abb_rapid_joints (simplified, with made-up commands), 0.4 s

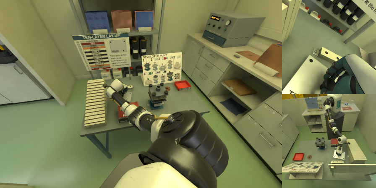R joints 35 16 54 -15 -64 51, 579 -460 46, 0 0 -100, 59 -81 0, 21, tips 15 29 124, 22 62 126, 4 68 126, -13 59 122, -28 61 109. Torso joints 441. Base. Head -52 46. Camera 44 -68 705, 43 -54 -72, -78 -62 0
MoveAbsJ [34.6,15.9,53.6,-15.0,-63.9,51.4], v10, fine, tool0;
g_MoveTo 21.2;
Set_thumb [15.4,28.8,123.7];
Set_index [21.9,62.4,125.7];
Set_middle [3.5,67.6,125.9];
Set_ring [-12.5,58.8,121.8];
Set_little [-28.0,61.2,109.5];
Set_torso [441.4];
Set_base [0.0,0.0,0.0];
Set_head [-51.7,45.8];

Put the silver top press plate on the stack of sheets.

MoveAbsJ [34.1,17.1,64.1,-12.5,-73.4,47.8], v150, fine, tool0;
g_MoveTo 5.5;
Set_thumb [19.5,62.9,108.7];
Set_index [20.1,42.3,116.7];
Set_middle [4.6,52.6,120.0];
Set_ring [-12.5,59.4,121.8];
Set_little [-28.0,61.1,109.5];
Set_base [0.0,-0.1,0.0];
